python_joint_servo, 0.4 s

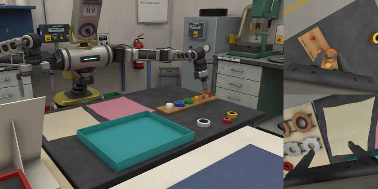R joints 157 81 -133 122 110 -105 41, 309 -348 166, 0 0 -100, 0 100 0, 110. L joints 82 59 -71 71 69 -92 -123, 539 474 75, 19 19 -96, 74 -67 1, 40. Torso joints 289. Base. Camera 1395 -621 473, -76 58 -30, 61 80 0
right.servo_j([2.738, 1.410, -2.322, 2.138, 1.926, -1.828, 0.707])
right.gripper.move(0.110)
left.servo_j([1.432, 1.033, -1.233, 1.247, 1.206, -1.603, -2.142])
left.gripper.move(0.040)
torso.move(0.289)
base.move(0.000, 0.000, 0.000)

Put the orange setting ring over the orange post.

left.servo_j([1.393, 1.143, -1.220, 1.338, 1.226, -1.599, -2.120])
left.gripper.move(0.001)
